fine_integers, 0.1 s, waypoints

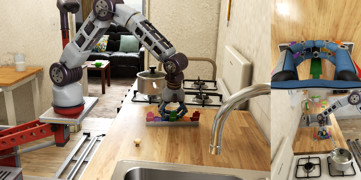R 833 -176 939, -4 20 -98, 98 18 0, 0, tips 18 -8 130, 18 4 130, -18 14 130, -18 -15 130. Base. Camera 855 -1312 1417, -15 94 -30, 99 16 0
83270,-17644,93893,-19127,-22853,-1948,0,1841,-845,12983,1842,448,12991,-1842,1441,12993,-1842,-1468,12977,0,0,0

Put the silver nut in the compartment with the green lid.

83283,-17576,93981,-19100,-22890,-1914,14,1841,-710,12912,1842,213,12830,-1842,1238,12918,-1842,-1267,12906,1,-39,5
